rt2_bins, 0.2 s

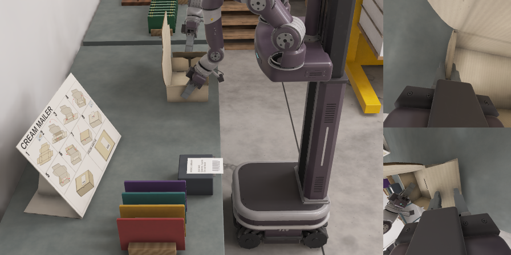R 428 -207 77, 16 61 -78, -3 -78 -62, 33. L 438 94 39, 56 -1 -83, -2 -100 0, 13. Base. Camera 357 1808 1103, 3 -81 -58, -100 -1 -3

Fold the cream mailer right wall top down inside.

0 129 134 132 129 129 129 128 128 128 128 129 128 128 254 128 128 128
